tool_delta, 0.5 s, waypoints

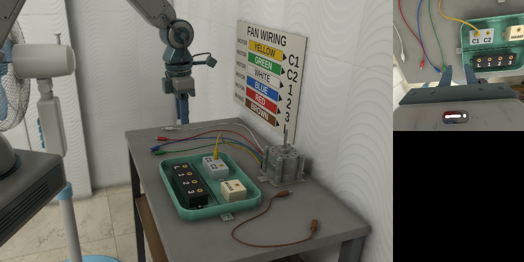R -37 348 887, 6 100 2, 31 1 -95, 30. Base. Camera 491, 0 40 92, 100 0 0

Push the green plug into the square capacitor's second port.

R466454526500453502504 B500500500
